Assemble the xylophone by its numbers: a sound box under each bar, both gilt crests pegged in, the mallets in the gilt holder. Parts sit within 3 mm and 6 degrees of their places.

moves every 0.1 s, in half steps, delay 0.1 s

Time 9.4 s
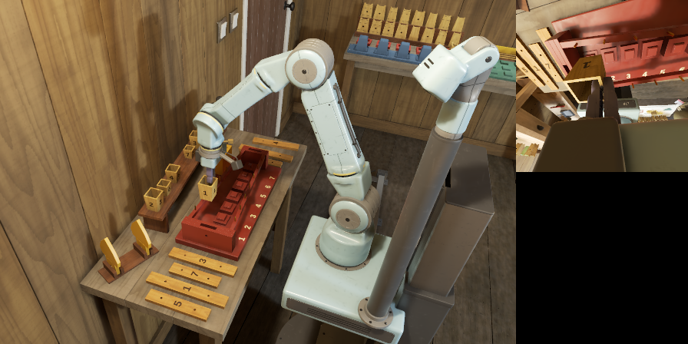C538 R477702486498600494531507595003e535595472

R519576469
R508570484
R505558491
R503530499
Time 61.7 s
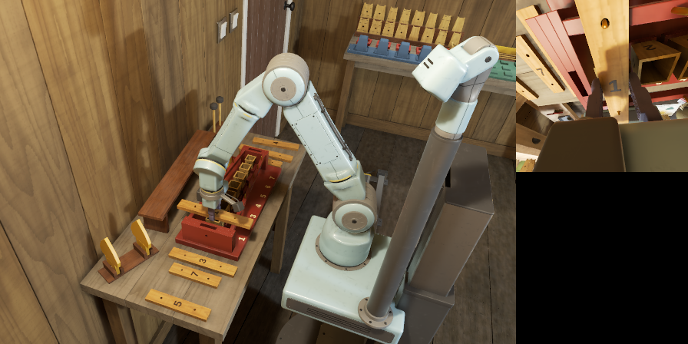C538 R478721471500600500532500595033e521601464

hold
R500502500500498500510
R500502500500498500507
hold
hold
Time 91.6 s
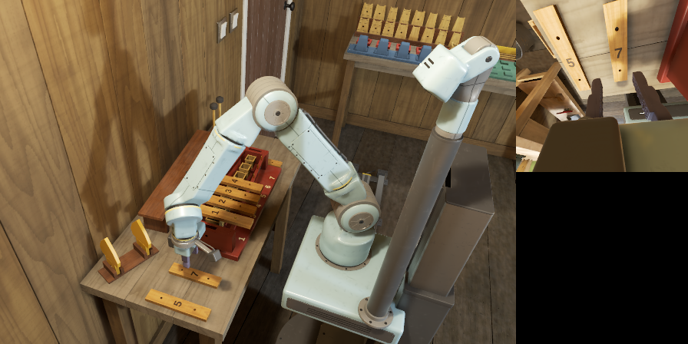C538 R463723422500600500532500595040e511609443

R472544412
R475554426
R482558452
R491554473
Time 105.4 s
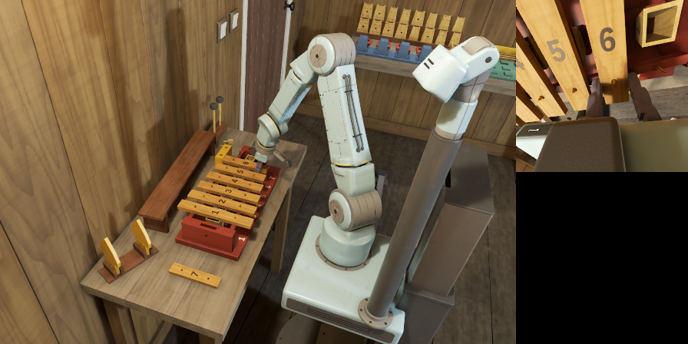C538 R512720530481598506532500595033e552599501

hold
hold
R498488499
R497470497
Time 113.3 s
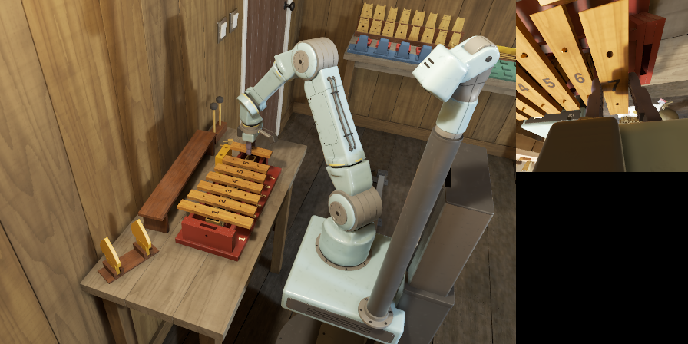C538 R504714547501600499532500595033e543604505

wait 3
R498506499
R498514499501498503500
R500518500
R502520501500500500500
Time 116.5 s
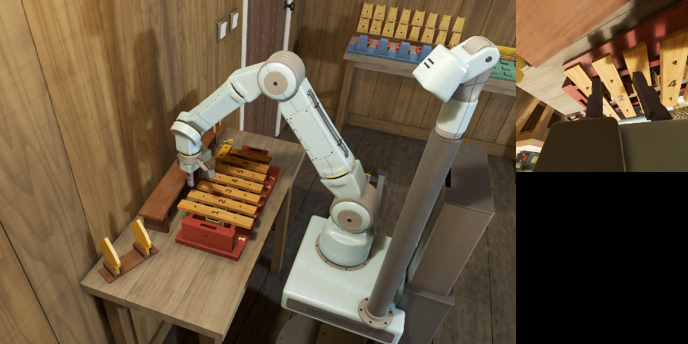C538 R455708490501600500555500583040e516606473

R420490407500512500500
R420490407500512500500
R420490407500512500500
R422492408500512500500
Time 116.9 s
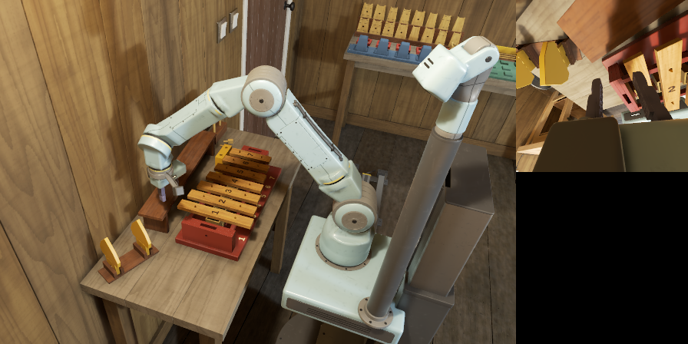C538 R437705469500600500563500578040e506613462

R435500424500510500500
R452510445499506502500
R474514468499504502500
R490508488
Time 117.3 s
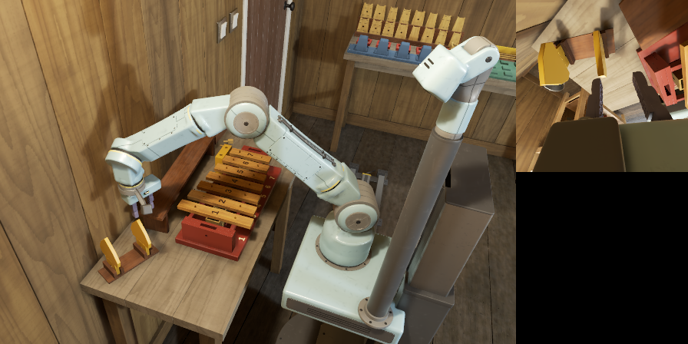C538 R425706454500600500568499573040e498620455

hold
hold
hold
R500500500
R500502500500500500482
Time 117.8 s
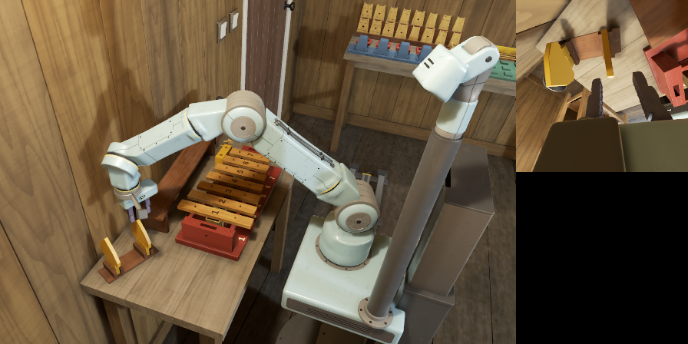C538 R424707454500600500568500573040e498621455

R500516500
R499530502
R499536502
R500536500
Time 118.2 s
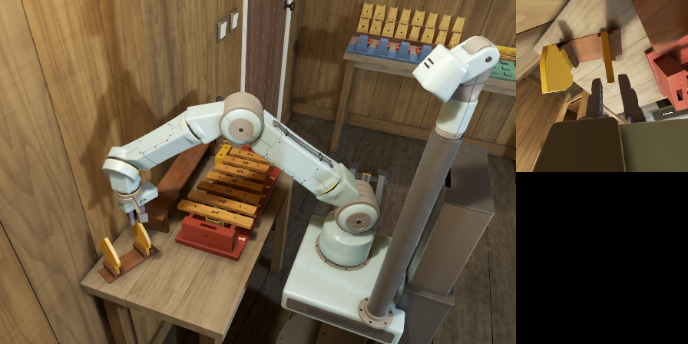C538 R424712454500600500568500573022e496623455

R501538498
R502538501
R505530504
R506522507
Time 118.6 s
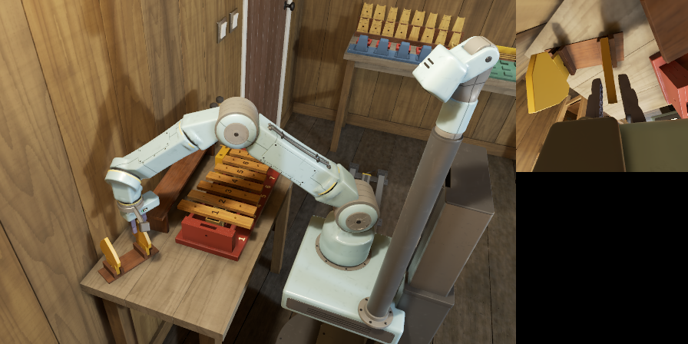C538 R425720454500600500568500573022e494625455

R504512506
hold
hold
hold
R500500500498500499478
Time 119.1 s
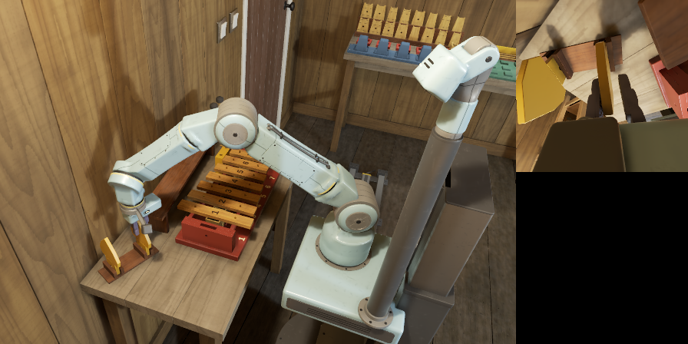C538 R425721455500600500568500573022e494626455

hold
R500500500500500500500
hold
hold
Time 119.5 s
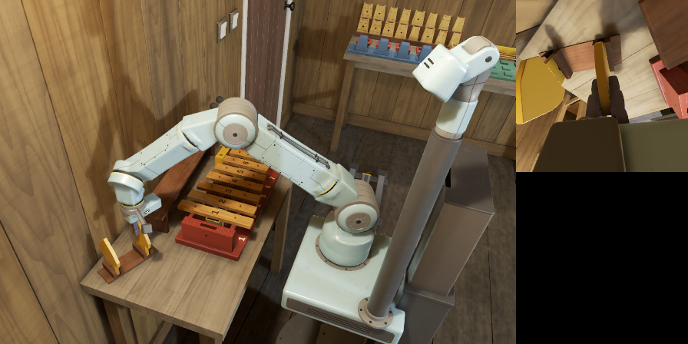C538 R425721455500600500568500573009e494626456

hold
R500488500
R500470500
R504456501
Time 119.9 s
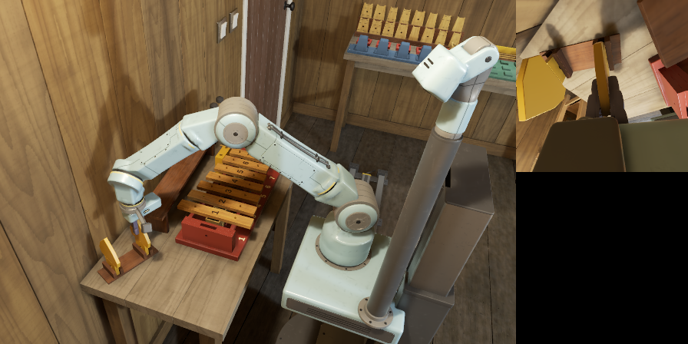C538 R425718455500600500568500573009e495624456

R513452501501498498500
R527454502503492499500
R546460503503488497500
R562464505504484495500
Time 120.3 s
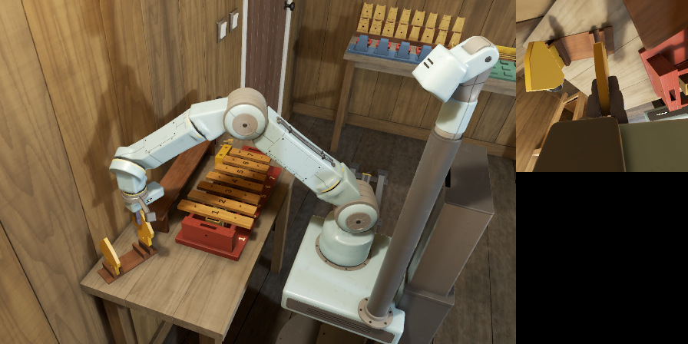C538 R431709455501600501565498576009e501617455

R574466507506480496500
R587462508508478497500
R602456509508474495500
R600458508509474493500
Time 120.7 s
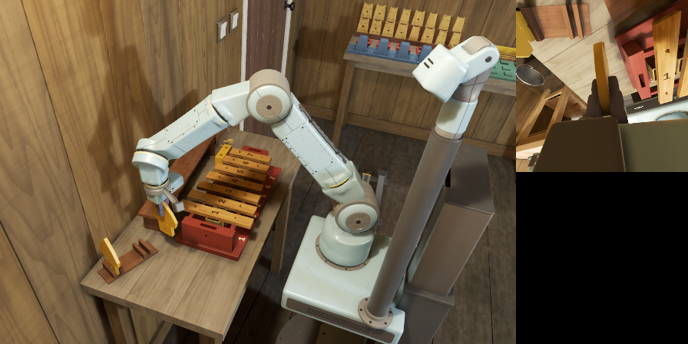C538 R450700457503600507550492586009e516604455

R581466507507480494500
R571476506506482496500
R571482506506482496500
R562496505506484496500
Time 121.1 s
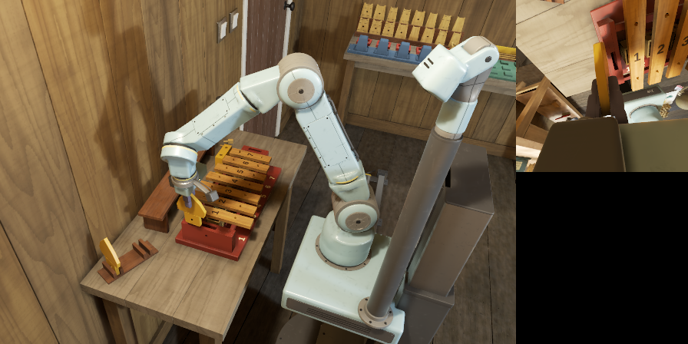C538 R467694458505599512536487592009e531595454

R542520503503490497500
R521526502503494499500
R508514501
R503502499500500500500
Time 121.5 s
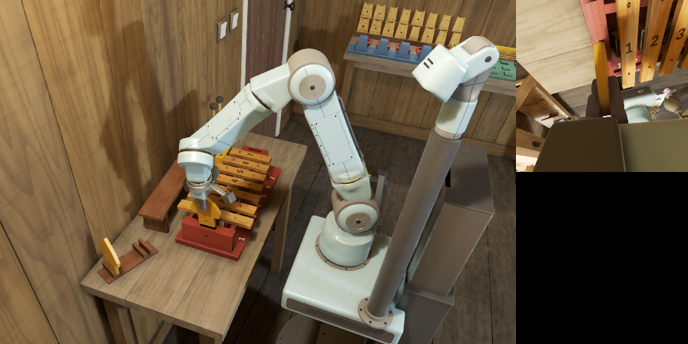C538 R473698459505599515531484594009e533594454

R500500500
hold
hold
R499506502502502501500
R500512504
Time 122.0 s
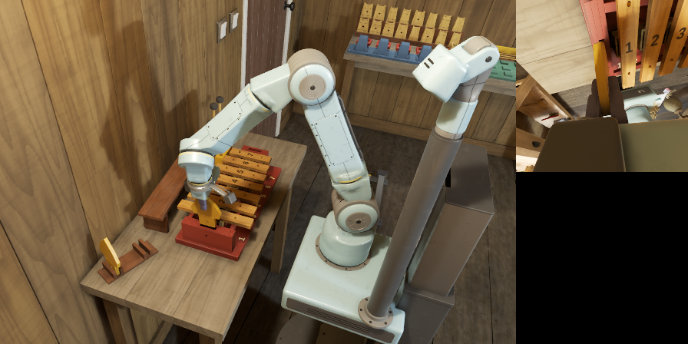C538 R473698459505599515532484593009e532594454

R500512504
R499508502
R498504495
R498504493
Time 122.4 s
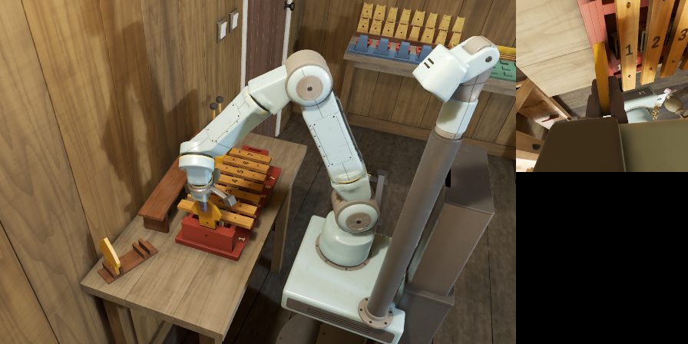C538 R473700459505599515532484593009e531595454

R500504500492502503500
R503508510483502506500
R505516515478500507500
R505522515480500507500
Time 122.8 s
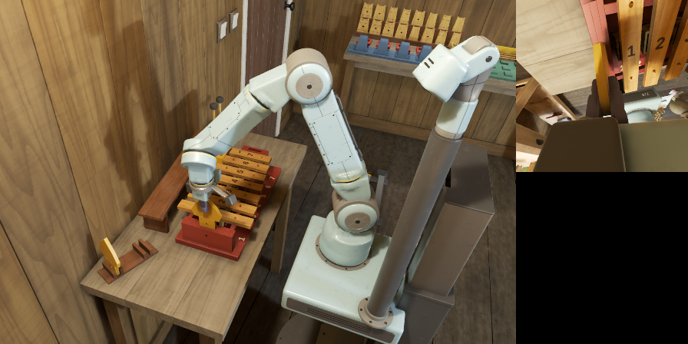C538 R474702461502600506533494594009e532594458

R503532510488500504500
R501538503
R500536500500500500500e479512511
R500526500
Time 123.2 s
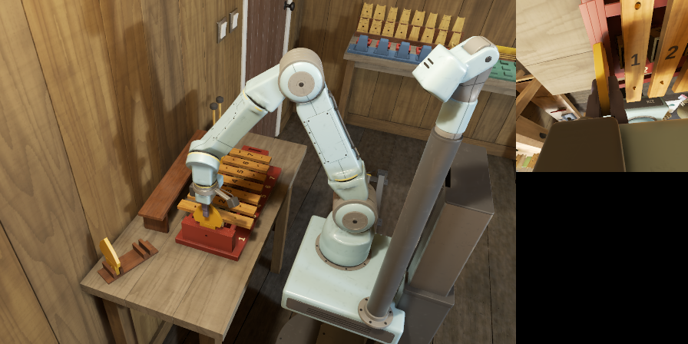C538 R474710462501600501533499594009e528597461

R500514500
R500504500
hold
hold
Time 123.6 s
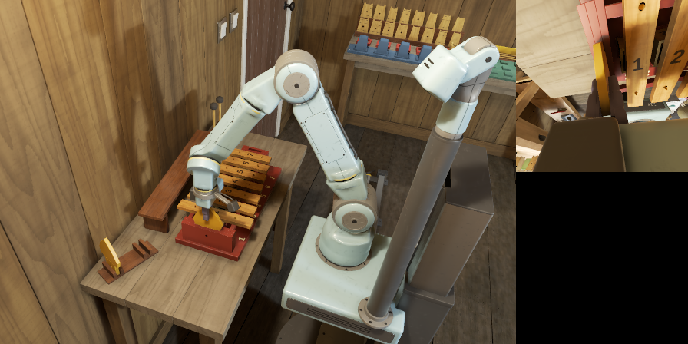C538 R474711462500600501533499594009e527597462

R500500500500500500513
hold
hold
hold
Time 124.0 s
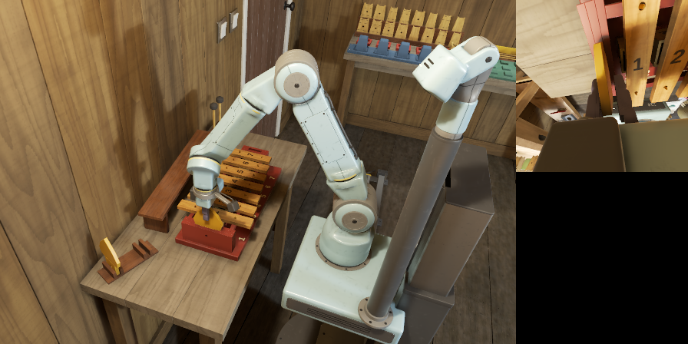C538 R474712462500600501533499594022e527597462

R500496500
R501476498
R499452497
R497440497
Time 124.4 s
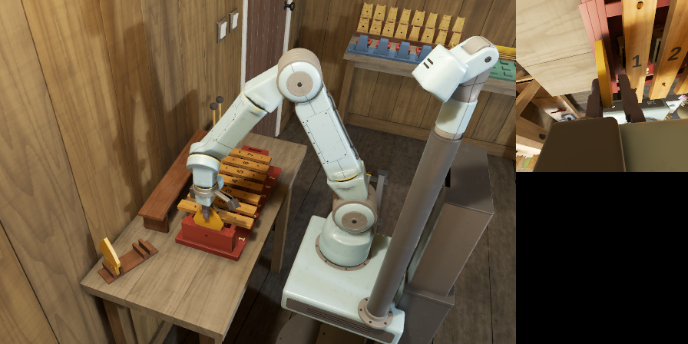C538 R474706462500600501533499594022e530595461

R491440495
R471458487500506500500
R446482479500510500500
R431500473498512499500
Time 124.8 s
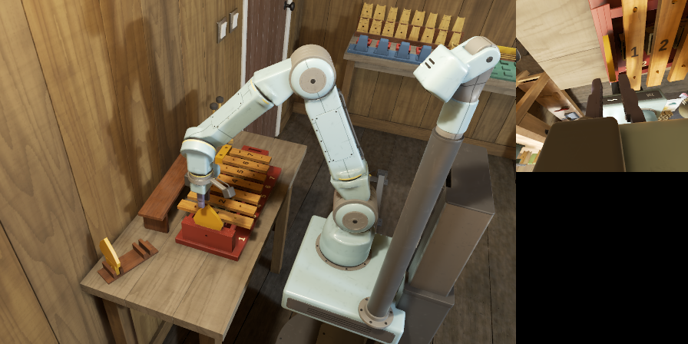C538 R468697459500600501537499593022e532595460

R425506471498512499500
R407510464500516500500
R385514458500520500500
R375516452500522500500
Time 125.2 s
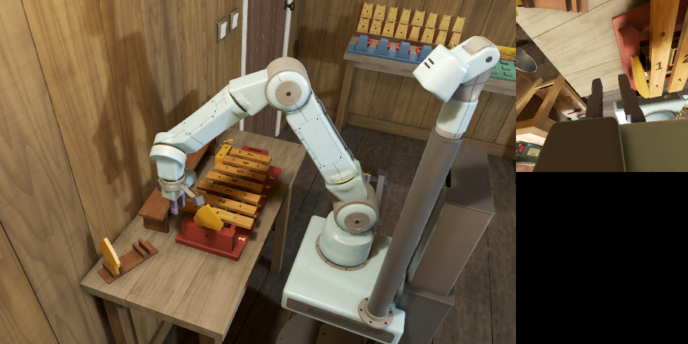C538 R447699451501600500548499588022e516604456

R377514453500522500500
R384514456499522502500
R394514459499520502500
R410512466499516502500
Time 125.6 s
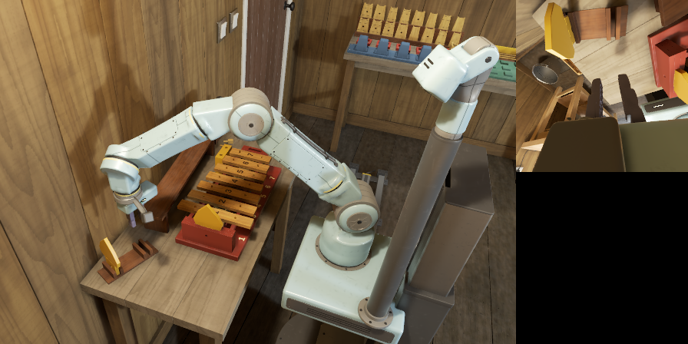C538 R422702442501600500562499579022e497621449

R425510471499512502500
R441516480499510502500
R451526483500508500500
R470520489500506500500
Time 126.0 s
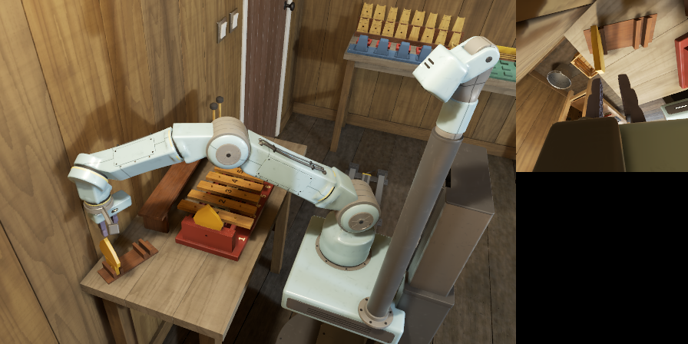C538 R408706436501600500568499574022e487637445

R489506496
hold
hold
hold
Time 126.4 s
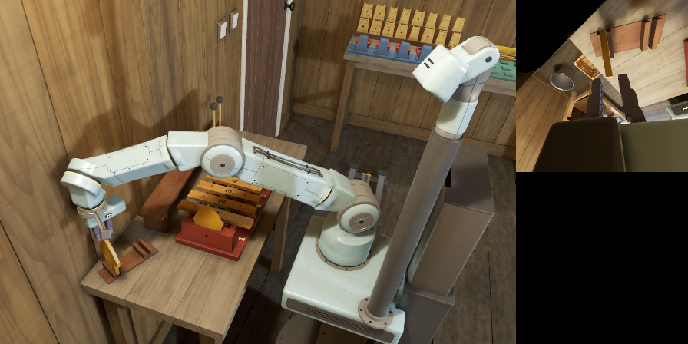C538 R407707436501600500569500573022e486639445

hold
hold
R499500502
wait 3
R501516498
R501530498498498499500
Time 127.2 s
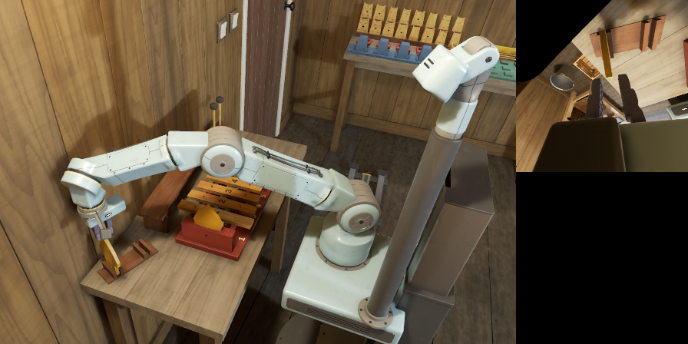C538 R407708436501600500569500573022e486640445

R499538497
R500536500
R501538498
R500538500
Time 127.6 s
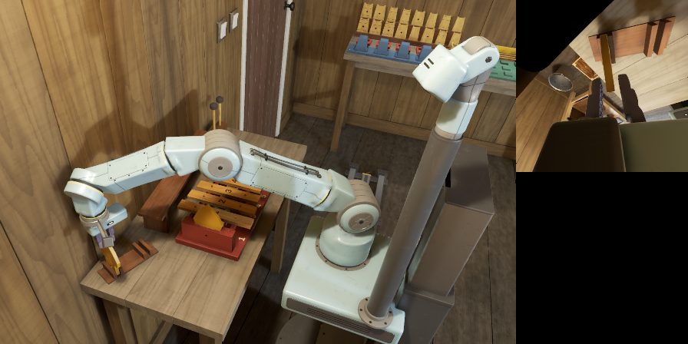C538 R407716436501600499568500573022e484642445

R503532503
R508520507
R506510507
hold
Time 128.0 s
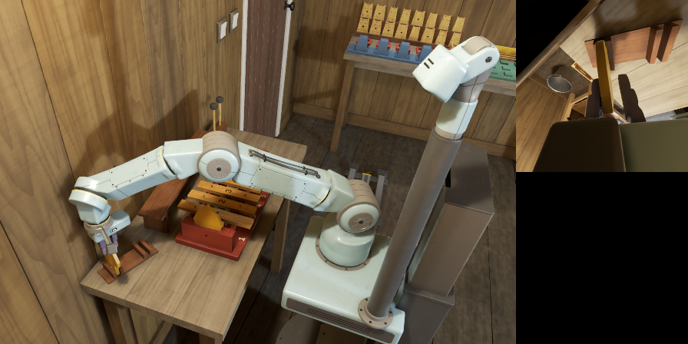C538 R408721437501600499568500573022e484643446

hold
hold
R500500500500500500478
hold
hold
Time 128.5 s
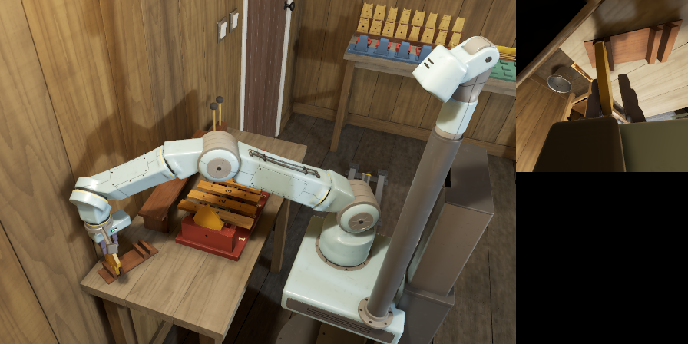C538 R408721437501600499568500573019e484643446

hold
hold
hold
R500490500
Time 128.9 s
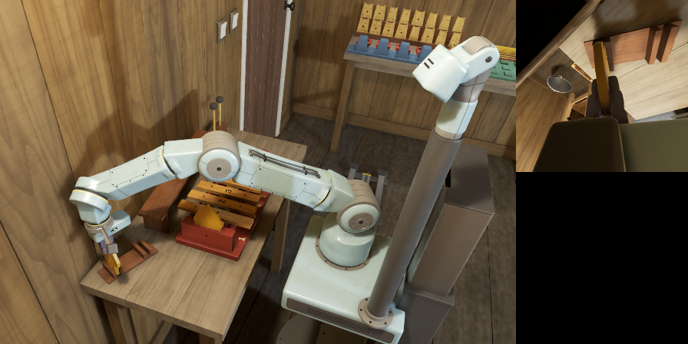C538 R408721437501600499568500573009e484643446

R500470500
R500452500
R502446501
R511436515500498500500
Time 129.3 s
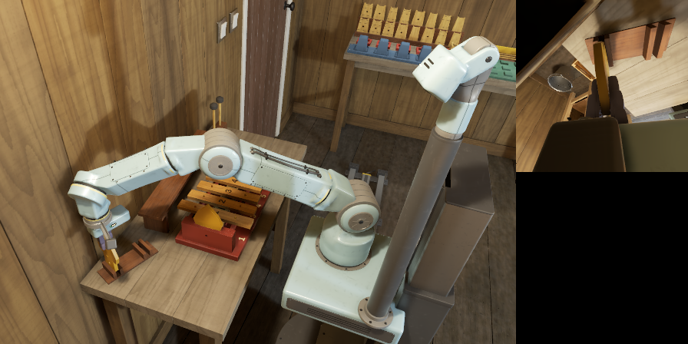C538 R408714437501600499568500573009e486639446

R529420537499496502500
R547420561499494502500
R562440578497494501500
R571460589497492501500
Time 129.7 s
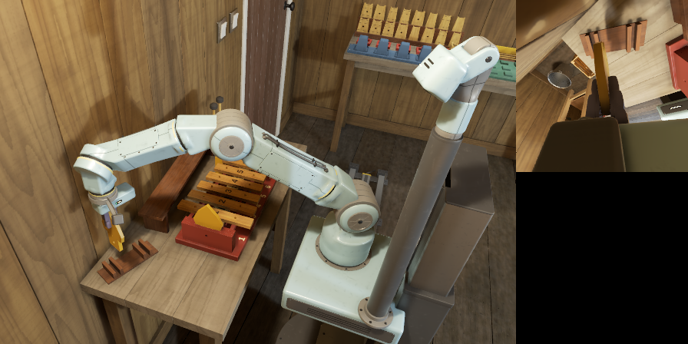C538 R415698447499600499566501576009e496623453

R575472595497490501500
R570484587497492501500
R555494568500494500500
R551496562500494500500
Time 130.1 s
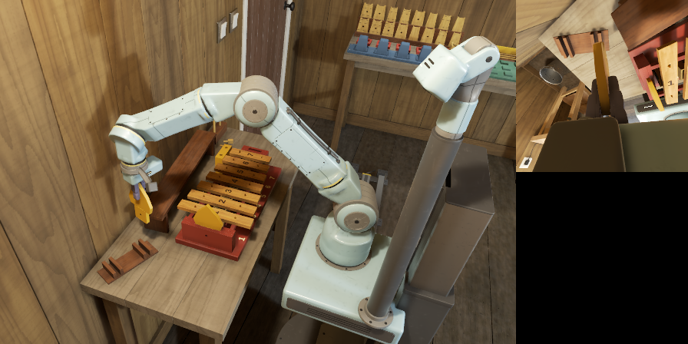C538 R431693466498600496561504579009e508611463

R554496566497494501500
R560496577497492501500
R570496591497492501500
R576496598497492501500
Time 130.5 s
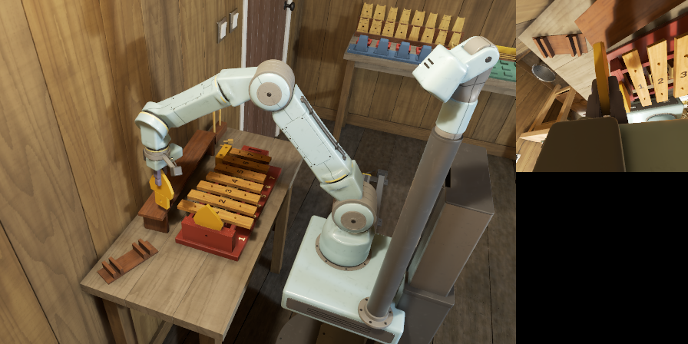C538 R443692481498600495556506583009e518604471

R580498599497490501500
R577498596497490501500
R576496598497492501500e551486545
R578496598497492501500
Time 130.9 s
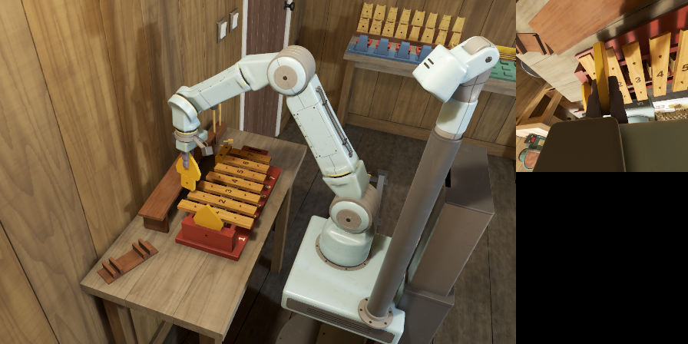C538 R461692503497600492550508586009e529600481

R580496599497490501500
R578498598497490501500
R576498598497492501500
R579496597497492501500
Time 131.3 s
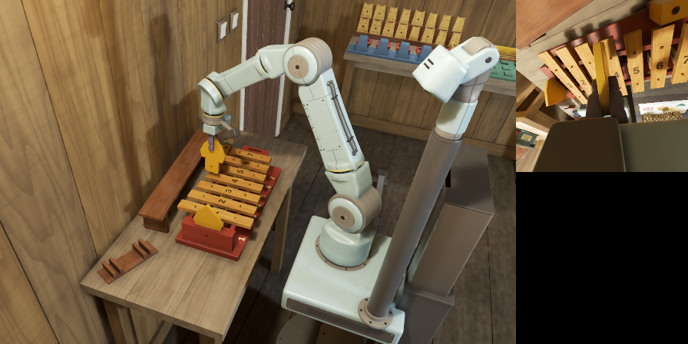C538 R478691525496599489544511589009e539599490

R580496599497490501500
R578498598497490501500
R576500598497492501500
R574504593497492501500
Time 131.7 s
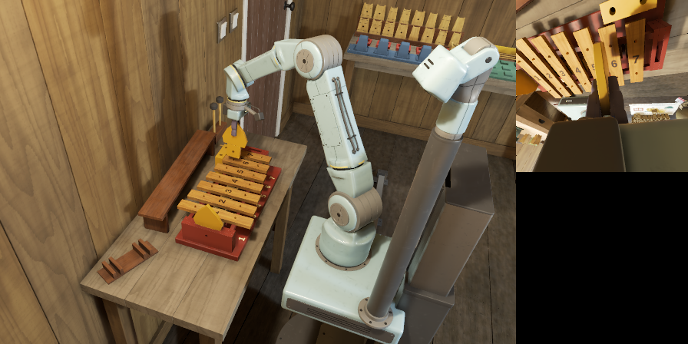C538 R495691546496599487537514592009e546601500

R568512584497492501500
R557522569499494502500
R536534546499496502500
R519532524
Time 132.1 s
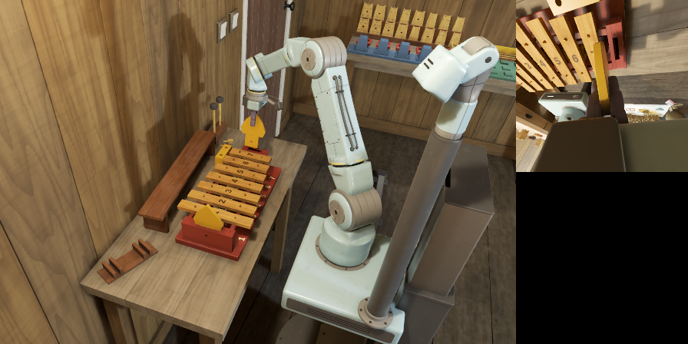C538 R509694563495599485532516593009e549606510

hold
R502502501
hold
hold
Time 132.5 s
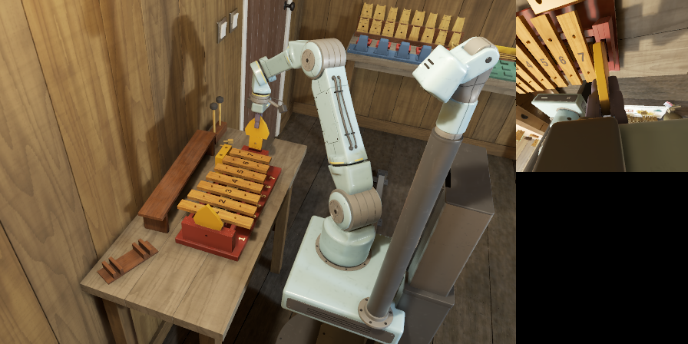C538 R511697565495599485532516593009e549607511

hold
R498506499
R498512499501500498500
R498512499
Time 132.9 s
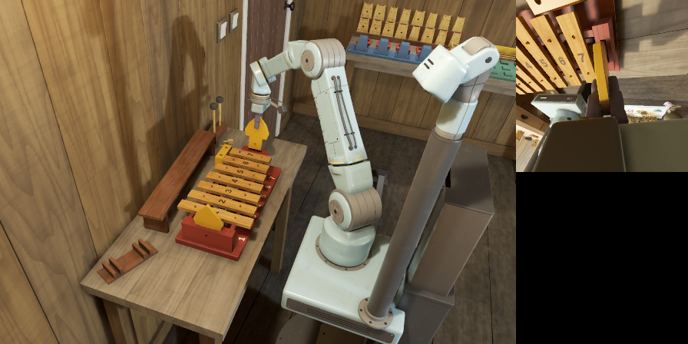C538 R510699565496599485532516593009e549607512

R500508500
R501504503
R502502505
R500506500507500498500
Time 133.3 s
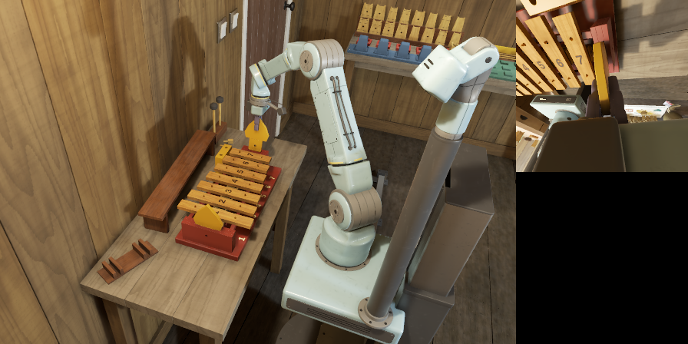C538 R510700565496599485532516593009e549608512

R497510490515500495500
R495516485520500493500
R495522485520500493500
R495532490512500496500
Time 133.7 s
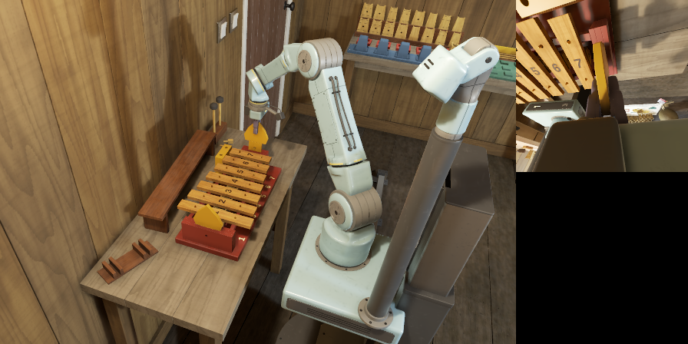C538 R509704563501600498533502595009e545605507

R498538495
R500536500
R500526500500500500500
R500514500
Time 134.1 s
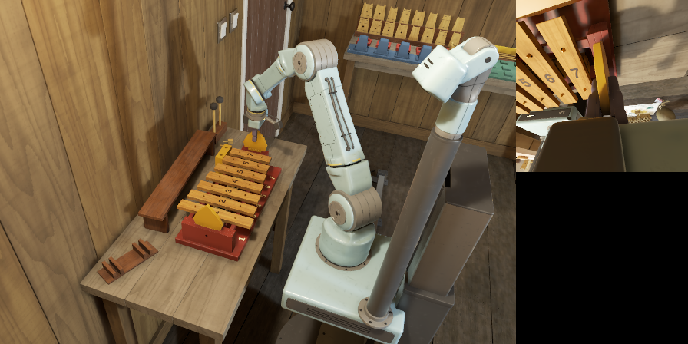C538 R509711562501600499533500595009e543608509

hold
hold
R500500500500500500519
hold
hold
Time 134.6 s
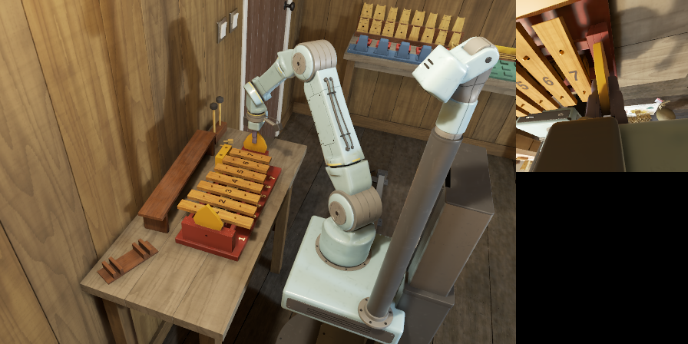C538 R509711562501600499533500595012e543608510

hold
hold
hold
R500496500
R499476497
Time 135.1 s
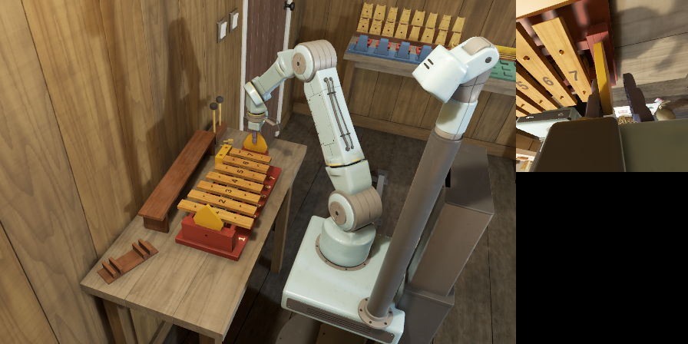C538 R509711562501600499533500595028e543608509

R499454497
R499442497
R497442501500498500500
R490460515500494504500
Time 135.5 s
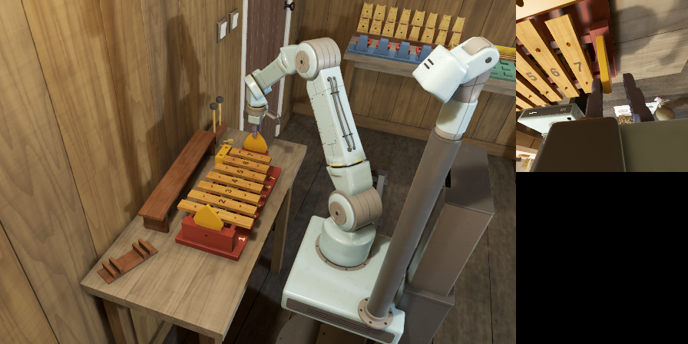C538 R509701562501600500532500595028e546604505

R480482535503490510500
R474514550503486514500
R471538553502484516500
R470552557502484516500
